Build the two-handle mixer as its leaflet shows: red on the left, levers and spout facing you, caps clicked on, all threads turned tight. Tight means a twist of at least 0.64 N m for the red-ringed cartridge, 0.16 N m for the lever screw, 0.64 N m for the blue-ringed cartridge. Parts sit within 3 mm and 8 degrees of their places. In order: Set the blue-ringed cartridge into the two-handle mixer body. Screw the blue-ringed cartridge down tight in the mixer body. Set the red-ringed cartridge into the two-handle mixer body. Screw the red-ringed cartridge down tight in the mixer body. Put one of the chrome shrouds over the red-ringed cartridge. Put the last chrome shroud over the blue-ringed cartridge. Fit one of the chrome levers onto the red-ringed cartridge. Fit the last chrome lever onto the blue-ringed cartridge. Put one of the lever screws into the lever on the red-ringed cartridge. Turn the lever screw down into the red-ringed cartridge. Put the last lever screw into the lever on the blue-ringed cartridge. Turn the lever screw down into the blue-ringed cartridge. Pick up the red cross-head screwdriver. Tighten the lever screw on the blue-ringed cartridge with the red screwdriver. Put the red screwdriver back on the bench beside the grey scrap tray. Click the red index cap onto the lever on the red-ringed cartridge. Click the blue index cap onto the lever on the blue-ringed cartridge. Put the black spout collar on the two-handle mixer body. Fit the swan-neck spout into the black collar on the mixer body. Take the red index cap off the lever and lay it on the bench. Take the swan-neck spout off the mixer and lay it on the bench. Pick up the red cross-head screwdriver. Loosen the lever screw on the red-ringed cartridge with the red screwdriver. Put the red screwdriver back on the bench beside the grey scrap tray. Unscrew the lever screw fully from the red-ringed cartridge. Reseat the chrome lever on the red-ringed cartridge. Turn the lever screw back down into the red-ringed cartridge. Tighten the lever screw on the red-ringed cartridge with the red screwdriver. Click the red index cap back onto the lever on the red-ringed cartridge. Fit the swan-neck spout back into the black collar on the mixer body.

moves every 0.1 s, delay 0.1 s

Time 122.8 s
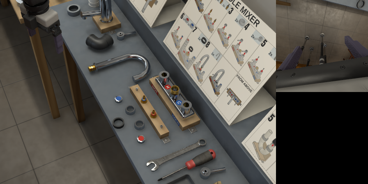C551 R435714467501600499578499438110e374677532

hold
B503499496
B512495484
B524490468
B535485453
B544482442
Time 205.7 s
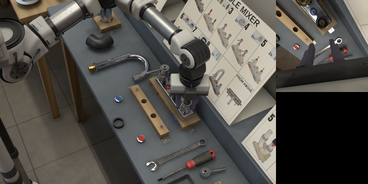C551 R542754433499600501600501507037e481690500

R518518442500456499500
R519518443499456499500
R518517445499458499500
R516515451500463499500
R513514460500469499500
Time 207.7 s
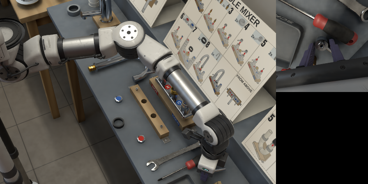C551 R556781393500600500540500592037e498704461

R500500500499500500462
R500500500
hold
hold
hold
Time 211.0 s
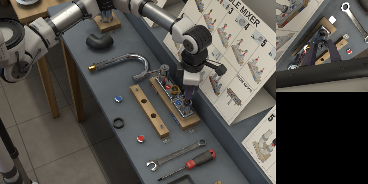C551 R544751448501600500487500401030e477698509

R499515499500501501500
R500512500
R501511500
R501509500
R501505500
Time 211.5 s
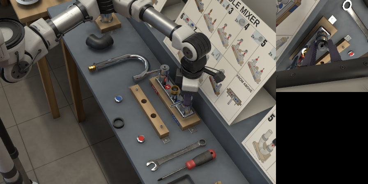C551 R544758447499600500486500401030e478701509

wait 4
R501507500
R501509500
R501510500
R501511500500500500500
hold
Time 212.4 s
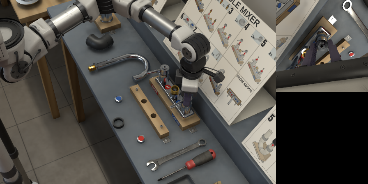C551 R544758447500600500486500401030e478702509

hold
hold
R501505500
R501502500
R500499500
R500497500
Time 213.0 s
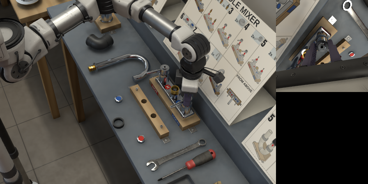C551 R544759447500600500485500401029e477702509

R501496500
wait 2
R500498500
R500500500500499499512
hold
R500501500
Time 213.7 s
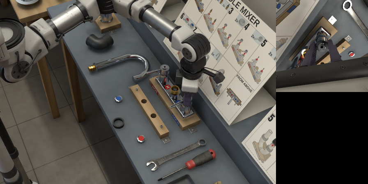C551 R544759447500600500485500401029e477702510

hold
R500499500
R499489500
R497478502
R484471510500499500500
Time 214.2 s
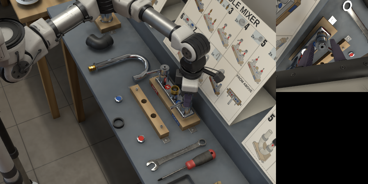C551 R544757447500600500486500401041e477701510

R470472519500498501480
R458481526500498501500
R452491530500498500500
R449500532500497500500
R448506532500497501500
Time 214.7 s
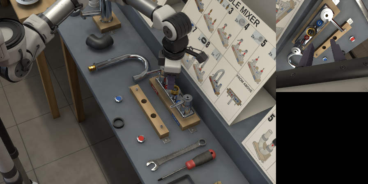C551 R528746457501600500489500401041e463695521

R451515530500497502500
R456523527
R468531520500498501500
R481534512
R492530505500499501500
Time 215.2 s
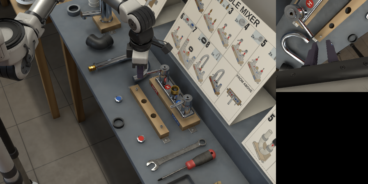C551 R505754471501600500493500400021e440700535

R497522501500499501500
R499511500
hold
hold
R501512500
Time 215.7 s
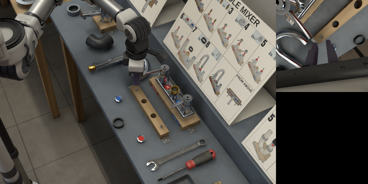C551 R503764473500600500494500400021e439704537

R502524500
R501527500500500499500
R501521500
R500512500
hold
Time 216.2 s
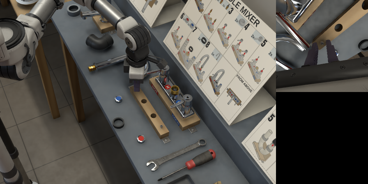C551 R504773473500600500494500400021e439709537

hold
R500500500500500500478
hold
hold
hold
hold
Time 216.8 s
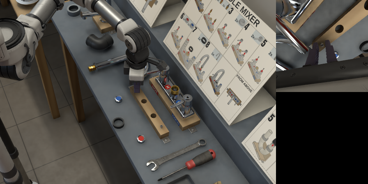C551 R504775472501600500494500400008e439710537

hold
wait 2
R500498500
R500497500
R500495500
R500494500
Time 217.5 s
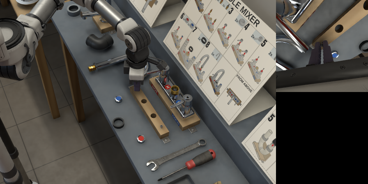C551 R504774472500600500494500400007e439709537

R500493500
R499492500
R496490498500496500500
R493487496500490500500
R491484495501474500500
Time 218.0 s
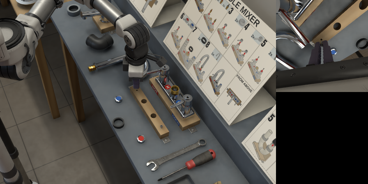C551 R503769472501600500498500400007e439707537

R490483495501459500500
R490482495500451500500
R491481496499449500500
R493481496500448500500
R494481496500448500500
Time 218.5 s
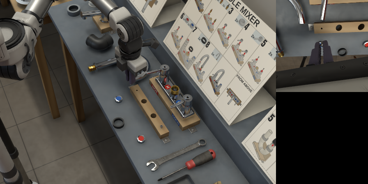C551 R498760470501600500568500427007e436699537

R496480496500448500500
R498479498500448500500
R502479499500448500500e498485496
R505480501500448499500e499493498
R509483502500449499500e502494497
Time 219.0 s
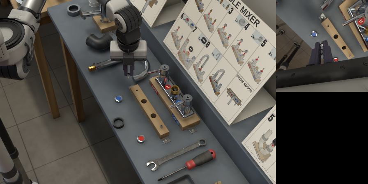C551 R497749468500600500599500511007e434687534

R512485504500449500500e506498497
R515487505500449500500e507498497
R517490507501448500500e510503498
R518493507501448500500e509497496
R519494507501449499500e509498496
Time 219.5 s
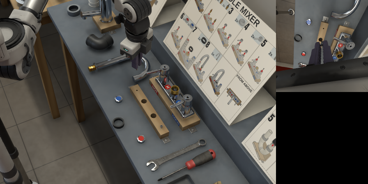C551 R504742471500600500550500586007e437686533

R520495508501449499500e509499496
R520496508500448499500e508496495
R520497508500448499500e509501497
R519498508500449499500e509501497
R519499507500449500500e510496494
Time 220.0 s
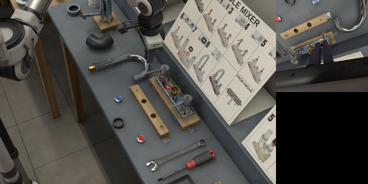C551 R514740475500600500461500592007e441685531

R519500508500448500500e511501495
R520501507501448500500e512504496
R519504508501448500500e510499495
R517508507501449499500e508496495
R514512506500450499500e508508499
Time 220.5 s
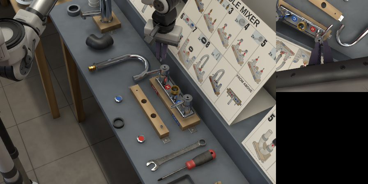C551 R524741479500600500403500524007e447685528

R509515504500455499500e506511501
R505516502500464500500
R501510500500479500500
R500503500500492500500
hold
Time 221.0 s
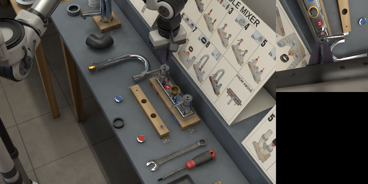C551 R528748480500600500407500464007e450688528

hold
R500507501
R500513501
R500515501
R500512500
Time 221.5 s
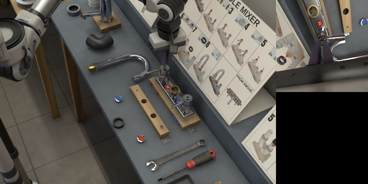C551 R528751481500600500407500464007e450689528

R500508500
hold
hold
hold
R500500501500525500500
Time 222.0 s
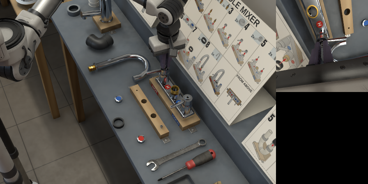C551 R527754481500600500407500464007e450690528

R500500501500550500500
R500501501500561500500
R501501501500562500500
R501501501500563500500
R501501501500563500500
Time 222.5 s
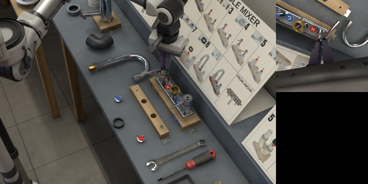C551 R527754481500600500413500550007e451695529

R500501501500562500500
R500501501500562500500
R500501501500563500500
R500501501500563500500
R500501501500562500500e501513502
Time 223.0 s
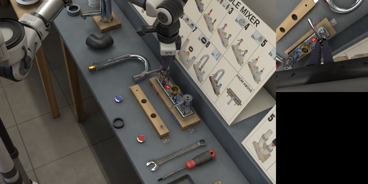C551 R527754481500600500508500600007e451700530

R500501501500562500500
R500501500500562501500
R500501500500563501500
R500501501500563501500
R500501501499562500500
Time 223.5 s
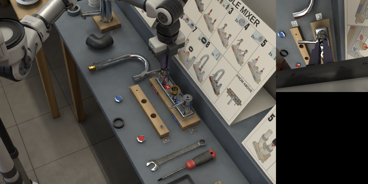C551 R527754481500600500593500537007e452705531

R500501501500562500500
R500501501500563501500
R500501501500563501500
R500501501500562501500
R499501501500562500500e498491500
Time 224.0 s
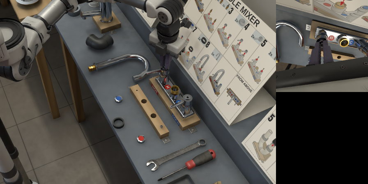C551 R528754481500600499574499432007e452708531

R500501501500562500500
R500501501501563500500
R500500501501559500500
R500499501500538500500
R500497502
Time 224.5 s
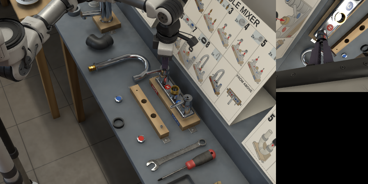C551 R528754481501600500476500403007e452708531

hold
R500496502501500500500
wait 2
R500498502
R500500502501499500510
R500500502501499500507
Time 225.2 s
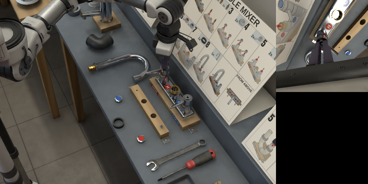C551 R528754481500600499470499404007e452708531

hold
hold
hold
hold
R500500499500496500500
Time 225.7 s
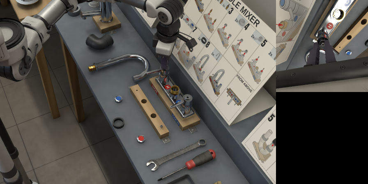C551 R528754481500600500471500404015e452708531

R500501499500475500500
R499501500500452500500
R499501500500440500500
R500500500500438500500
R500500500501438500500
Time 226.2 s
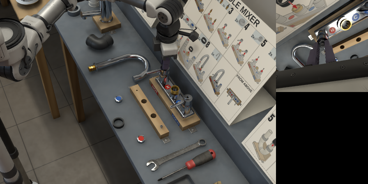C551 R527754481500600500527500404014e452706531

R500500500501437500500e500494499
R500500499500437499500
R500500499500438499500
R500500500500438500500
R500500500500438500500
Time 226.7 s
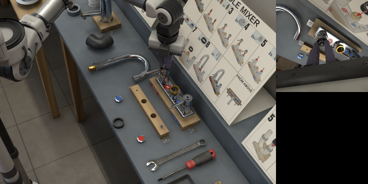C551 R527754481500600500598500482014e451702531

R500500500500438500500
R500500500500437500500
R500500500500437500500e498491499
R500500500501438499500
R500500500501438499500
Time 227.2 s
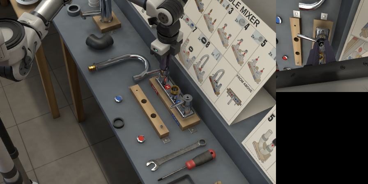C551 R527754481500600500559500581014e451697530

R500500500500438500500
R501499500500437500500
R500500500500437500500e499489497
R500500499500438499500
R500500500500438500500
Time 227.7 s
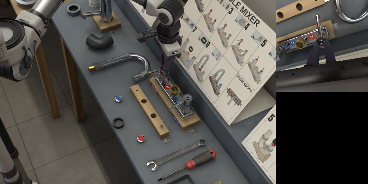C551 R527754481500600500444500583014e450689528

R500500500500438500500e501496498
R501500501501442500485e501503501
R500500501500462500500
R500499500500485500500
hold
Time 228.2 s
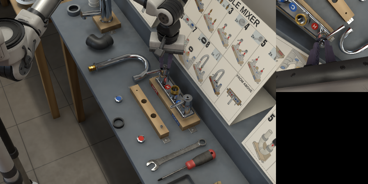C551 R528754481500600500400500508014e450688528

hold
hold
hold
hold
R500500500500525500500
R500500500500550500500
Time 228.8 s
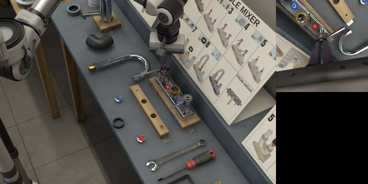C551 R527754481500600500402500520008e450688528

R500500500500561500500
R500500500500562500500
R500500500500562500500
R500500500500562501500
R499500500500562501500
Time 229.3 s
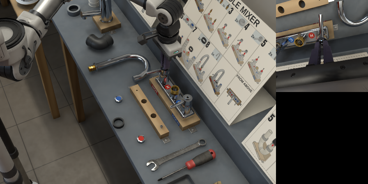C551 R528754481501600500464500593008e450694529

R499500500499563501500
R499500501499563500500
R499500501500562500500
R499500501500562501500
R499500501500562501500
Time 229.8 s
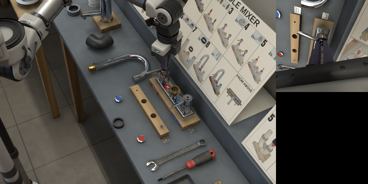C551 R528754481501600500568499573008e451700531

R499500501500562501500
R499500502500562500500
R499501502500562500500
R500501502500562501500
R500500502501563501500
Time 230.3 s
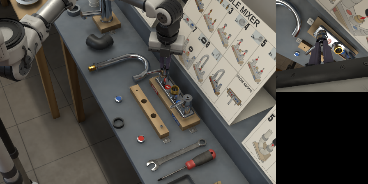C551 R527754480501600499596499471008e451704531

R500500502501563500500
R500500502500562500500
R500501502500562500500
R501500502500562500500
R501500502501558500510
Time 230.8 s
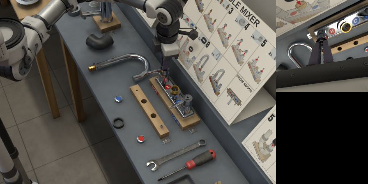C551 R527754481500600499504499400008e452708531

R501500502501537500507
R501500502501515500500
hold
R500501500500496500500
R500500499500475500500e500501500
